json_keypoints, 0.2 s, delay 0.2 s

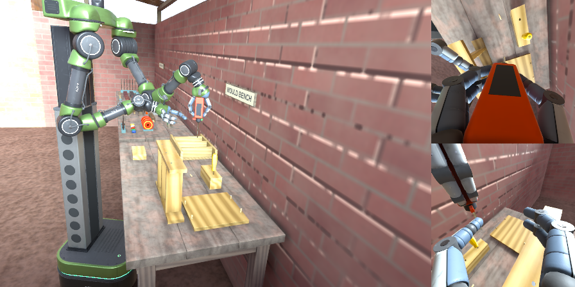R 491 -138 406, 84 -48 -25, -49 -87 0, 69, tips 0 -44 145, 12 42 147, -12 43 147. L 588 -103 435, -2 -2 -100, 100 -2 -2, 35, tips 0 27 144, 12 -25 146, -12 -25 146. Base. Camera 723 -1503 745, -2 95 -31, 100 5 8
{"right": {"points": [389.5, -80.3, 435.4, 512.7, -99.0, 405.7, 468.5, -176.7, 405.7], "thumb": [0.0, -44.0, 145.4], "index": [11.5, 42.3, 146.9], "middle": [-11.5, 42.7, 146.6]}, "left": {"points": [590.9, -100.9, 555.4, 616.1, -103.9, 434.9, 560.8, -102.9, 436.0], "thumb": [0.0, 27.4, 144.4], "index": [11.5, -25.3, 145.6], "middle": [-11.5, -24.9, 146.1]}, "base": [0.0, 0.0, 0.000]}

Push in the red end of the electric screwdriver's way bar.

{"right": {"points": [392.6, -79.7, 435.6, 516.0, -97.8, 406.7, 472.0, -175.9, 406.5], "thumb": [0.0, -44.2, 145.4], "index": [11.5, 42.6, 147.0], "middle": [-11.5, 42.6, 146.5]}, "left": {"points": [590.9, -100.6, 556.6, 608.7, -103.5, 436.2, 568.2, -102.7, 437.0], "thumb": [0.0, -5.7, 130.4], "index": [11.5, -0.7, 136.5], "middle": [-11.5, 2.0, 135.1]}, "base": [0.0, -0.3, 0.000]}
